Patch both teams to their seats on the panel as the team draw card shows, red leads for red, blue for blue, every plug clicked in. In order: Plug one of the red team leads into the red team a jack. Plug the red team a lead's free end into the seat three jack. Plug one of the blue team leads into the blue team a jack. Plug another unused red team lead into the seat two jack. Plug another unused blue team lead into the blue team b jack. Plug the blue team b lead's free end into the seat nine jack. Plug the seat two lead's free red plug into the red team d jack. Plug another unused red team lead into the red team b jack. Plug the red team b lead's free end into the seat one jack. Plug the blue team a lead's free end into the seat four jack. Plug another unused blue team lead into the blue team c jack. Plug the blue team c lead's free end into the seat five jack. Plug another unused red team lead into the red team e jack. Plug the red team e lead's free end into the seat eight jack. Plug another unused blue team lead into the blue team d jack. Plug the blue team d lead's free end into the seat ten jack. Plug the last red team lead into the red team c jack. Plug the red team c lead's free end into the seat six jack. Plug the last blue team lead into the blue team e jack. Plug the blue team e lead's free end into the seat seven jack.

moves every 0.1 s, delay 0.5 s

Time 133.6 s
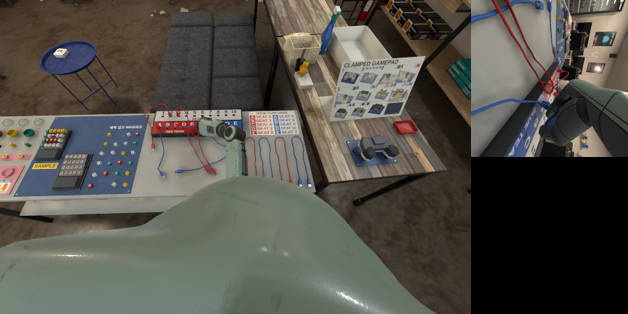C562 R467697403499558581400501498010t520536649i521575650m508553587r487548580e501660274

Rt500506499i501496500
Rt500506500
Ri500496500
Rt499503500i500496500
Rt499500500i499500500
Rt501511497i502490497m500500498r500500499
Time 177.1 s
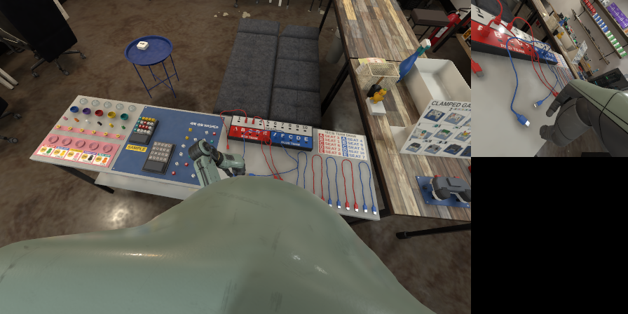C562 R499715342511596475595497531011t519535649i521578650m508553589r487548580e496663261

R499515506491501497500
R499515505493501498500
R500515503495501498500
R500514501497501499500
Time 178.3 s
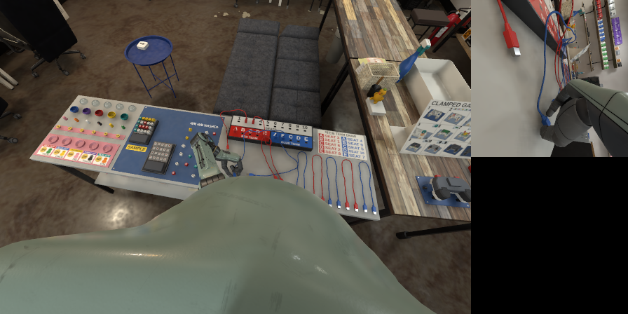C562 R498733348521578441596495528011t518535648i521578650m508553589r487548580e483648298

Rt501505500i501494500
Rt502505500i501494500
Rt501504500i501494500
Rt501500500i500496499
Rt501506498i501493497m500500499r500500499
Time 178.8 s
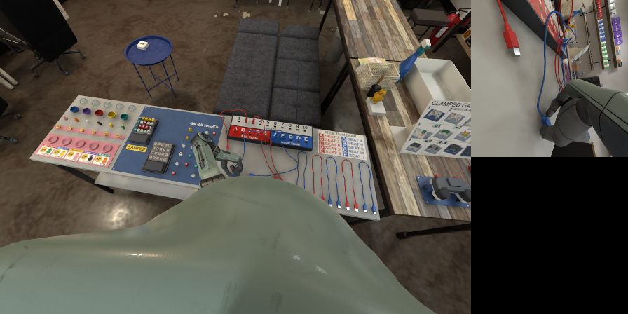C562 R498734348521578442596495528009t518536649i521575650m508553589r487548580e483649298

Rt502511497i502488496m500499496r500500496
Rt502515495i502486495
Rm500500496r500500496
Rm500500496r500500497
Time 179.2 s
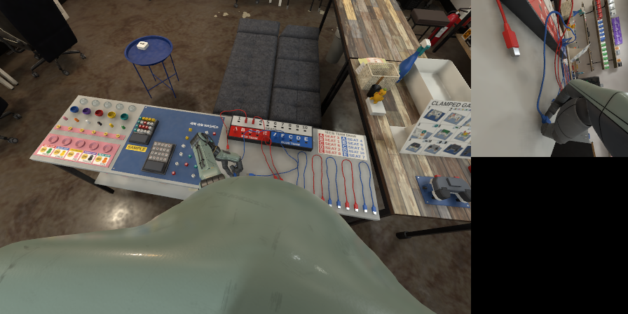C562 R498733348521578442596495528003t519540649i521571651m508553589r487548580e483649298

Rt502514496i502486495m500500496r500500497
Rm500500496r500500497
Rm500500496r500501497
hold
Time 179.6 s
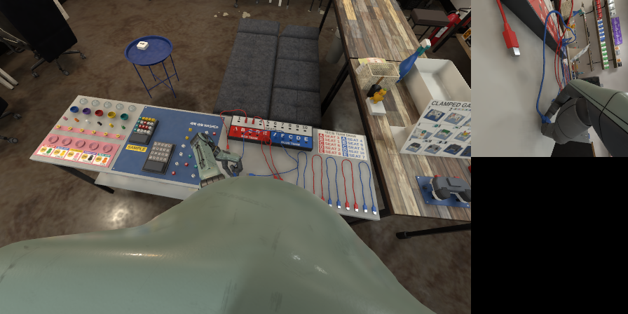C562 R498733348521578442596495528001t519540648i522569650m508552586r487548577e483649297

Rm500500496r500501497
R500498500
R500490500
R502480502501501500500t502511497i502489497m500501498r500501498
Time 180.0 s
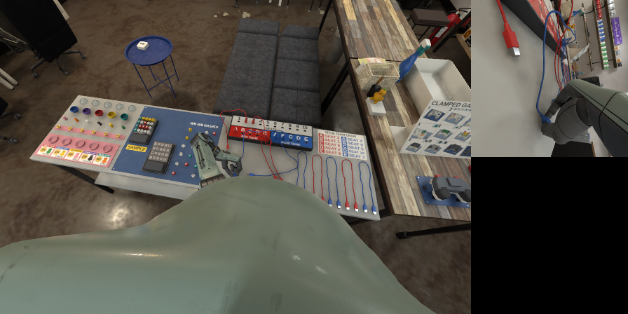C562 R498733348521578442596495528001t519541648i522569650m508553581r487549572e483649297

R508472507504503502500t501508498i501492498
R517469513508505503500t502510497i502491497r500502499
R529471521511507503500t502511497i502489496
R539475528513509504500t502513497i502488496
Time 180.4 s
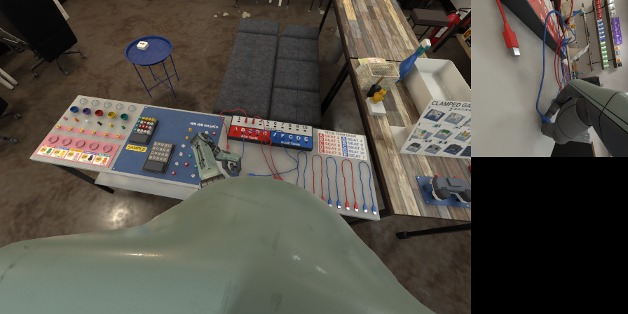C562 R498733348521579442596495528001t519541648i522569650m508553577r487550569e483649297

R544480531515509504500t502515496i502487496
R545482532516510504500
R545483531517511504500i502486495
R546484530518510503500
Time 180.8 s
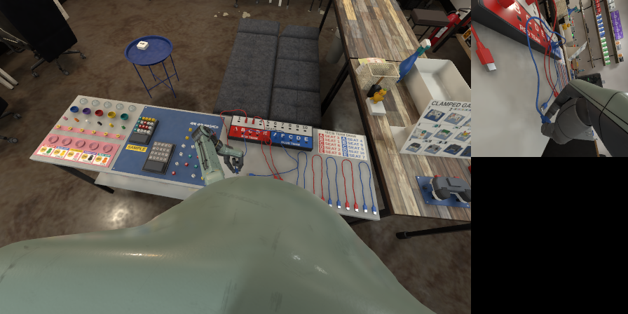C562 R502722352516583447597496523002t519540648i522569650m508554576r487551568e488652292

R547485529518510502500
R547486529518511503500
R547486528518511503500
R547487527517511502500
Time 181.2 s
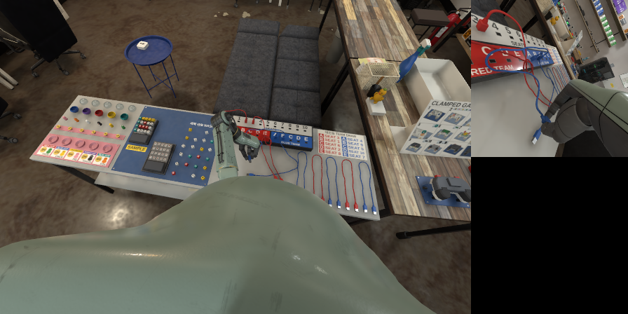C562 R520713366504594465600499508001t519541649i522569651m508554576r487552568e496652294

R548488526517511502500
R549489526517510501500
R549491524517510501500
R548491524516510501500
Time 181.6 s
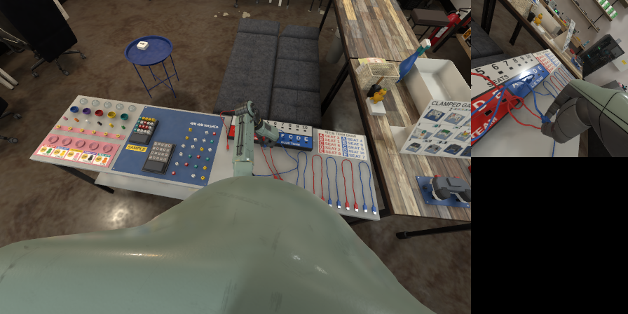C562 R540706380495599491600505492001t519541649i522569650m508554575r487552568e505650297

R546493522515509501500
R542494520513508500500
R536495517510506500500
R530496515508505500500
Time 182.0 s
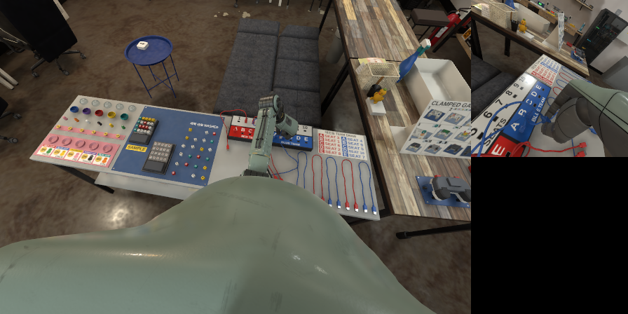C562 R562701393492598518597512478001t518541649i522569650m508554575r487552568e515647302

R524498512506504500500
R517499509
R508499505
Rt503513496i502487496
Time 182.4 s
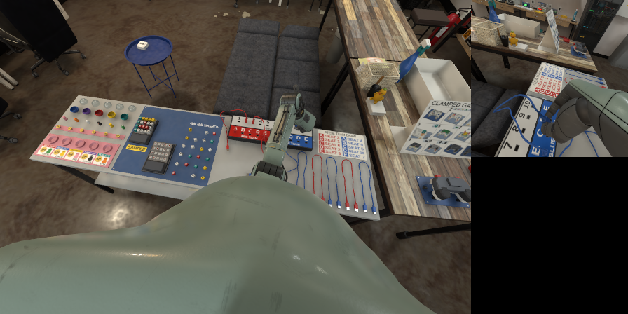C562 R583697403494591540593520468001t518541649i522569650m508554575r487552568e525641306

R499500500501500499500t503509497i501492497
Rt503506498i501495498
Ri501494498m500500501
Rm500500502r500499501
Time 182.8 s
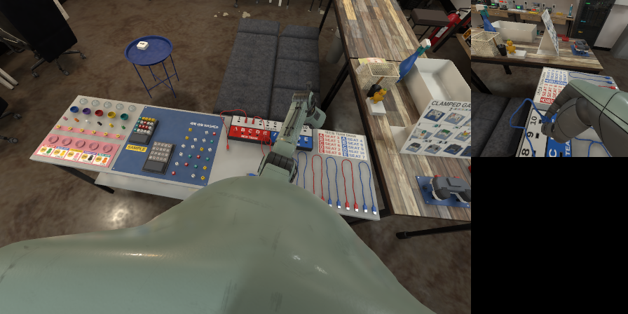C562 R594696409496588548591523465001t518541649i522569650m508554575r487552568e531635311

Rt501507498
R499500501
hold
hold
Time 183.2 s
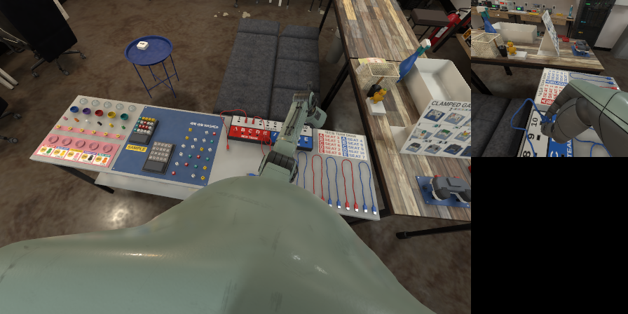C562 R595696409497587549591523465002t519540649i522569650m508554575r487552568e531635311

hold
R500503500
R500510500e500508501
R500518500e500517500
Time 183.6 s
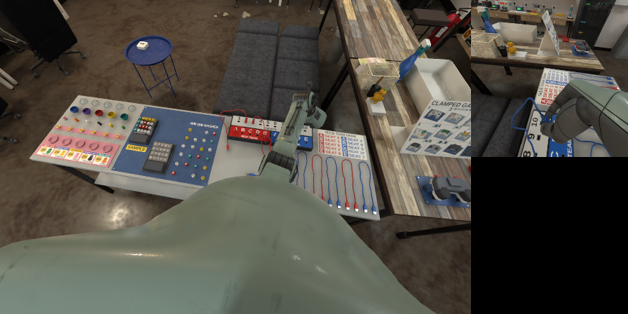C562 R595696409497587549591523465002t520540648i522570650m508554577r487551569e531635311

R499524500e500521500
R500523500e500520500
R500520500e500519500
R500516500e500519500
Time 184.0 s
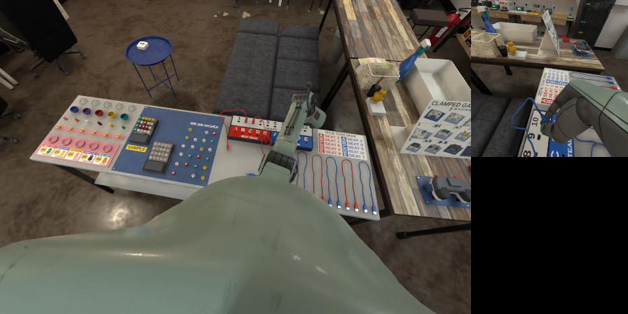C562 R595697410497587549591523465002t520540648i522570650m508554577r487551569e531635311

R500510500t500506498e500518500
Re500510500
hold
hold
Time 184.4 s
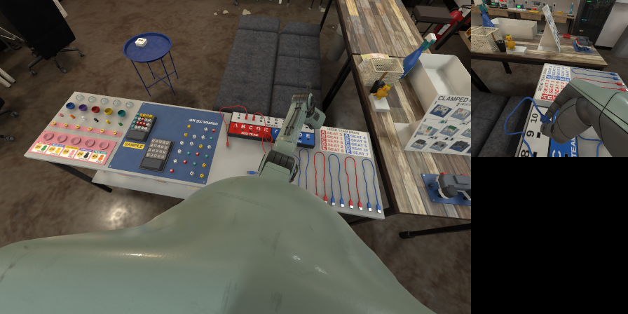C562 R595698410497587548591523465002t520540648i522570650m508554577r487551569e531634311

hold
hold
R497508504507498496500
R494515508514497493500
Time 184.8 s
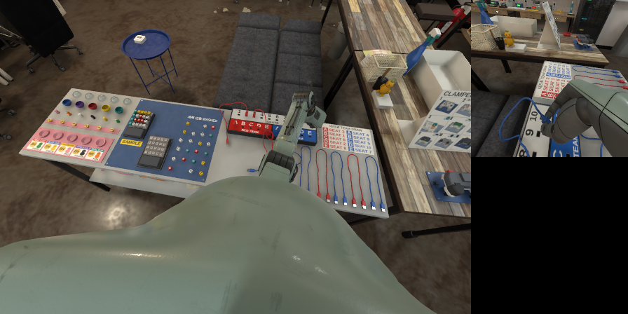C562 R595696410497587549591523465002t519540648i522570650m508554577r487551569e531635311

R493518509510498495500t501508498i501493498
R495516510t501509498i501491498
R497515508501500499500t501510497i501490497m500500499r500501499
R499513504t501509498i501491497
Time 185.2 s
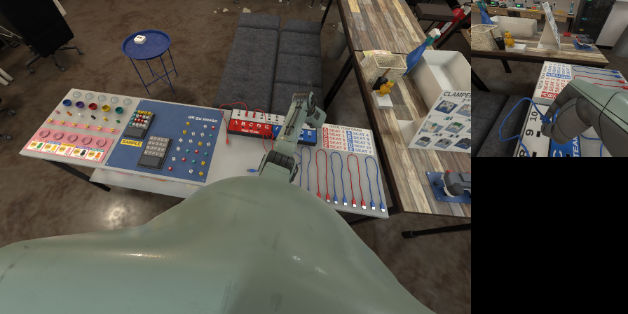C562 R595696410497587550591523466002t519540648i522570650m508554577r487551569e531635311

R499509501t501507498i501493497
R500505500i501494498
R502502501m500500501r500499501
R503502502
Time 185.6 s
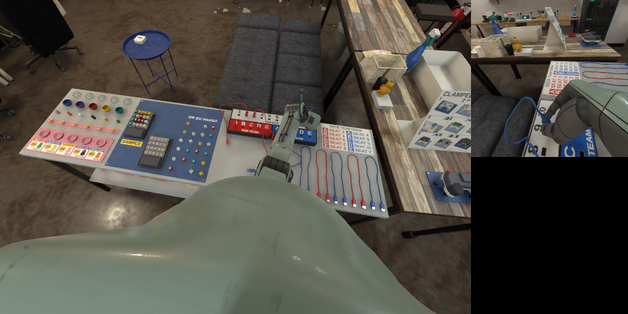C562 R593703415501580559593521471002t519540648i522569651m508554577r487551569e528639309

R503502502501500499500
R503502502502500497500
R500502500504501492500
R496502498507503486500
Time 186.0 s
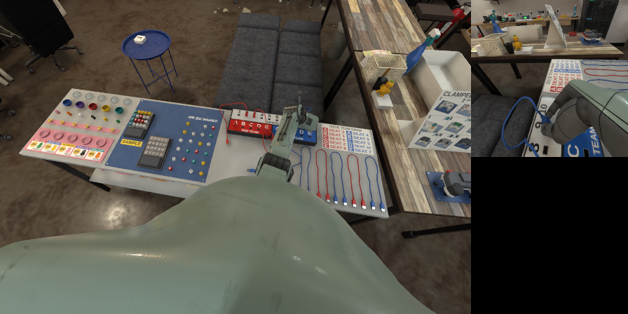C562 R592707416501580560594520471002t519540648i522569650m508554577r487552568e528637310

R494503496509504485500t499507498i501492498
R494504495511505487500t499510497i502490497m500500499
R495505495511504491500t499511497i502489497r500501499
R495506494509501495500t499513497i502488496
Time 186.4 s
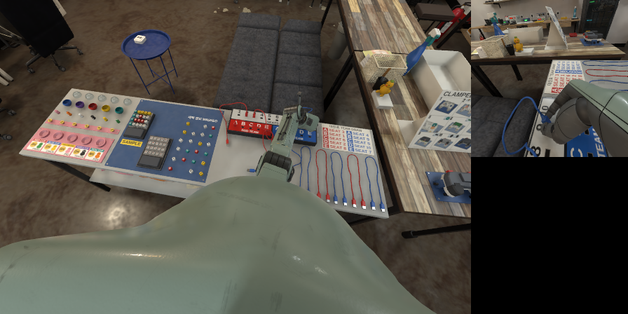C562 R594707417504579562594517471002t520540648i521570650m509554577r487551569e529636311

R497506494506495498500t499514496i502487495
R500506494503489500500t499514496i502486495m500500499
R502503496497487502500
R502502498492488502500
